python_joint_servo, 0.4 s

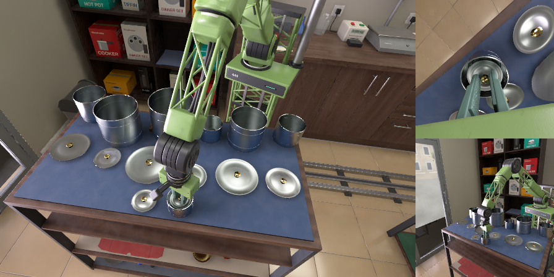R joints -6 51 92 0 37 6, 936 96 955, 0 0 -100, 0 -100 0, 20. Torso joints 755. Base. Camera 1209 311 1610, -62 -31 -72, -50 86 6
arm.servo_j([-0.109, 0.890, 1.601, 0.000, 0.650, 0.109])
arm.gripper.move(0.020)
torso.move(0.755)
base.move(0.000, 0.000, 0.000)

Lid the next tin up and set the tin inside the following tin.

arm.servo_j([-0.105, 0.872, 1.597, 0.001, 0.672, 0.105])
